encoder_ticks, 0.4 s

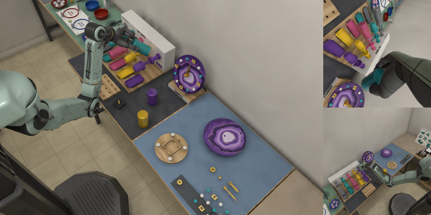R joints -32 35 115 -19 -99 -68, 669 243 310, 65 -51 -57, 45 86 -25, 46, tips 20 24 149, 31 88 150, 7 89 150, -13 52 67. Torso joints 604. Base. Camera 131 -614 1210, 36 44 -82, 78 -63 1
1679,2451,3355,1828,917,1275,46,20,24,149,31,88,150,7,89,150,-13,52,67,604,0,0,2048

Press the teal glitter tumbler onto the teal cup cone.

1543,2429,3296,1747,1022,1185,31,25,75,129,28,60,142,7,62,140,-13,52,67,604,0,0,2048
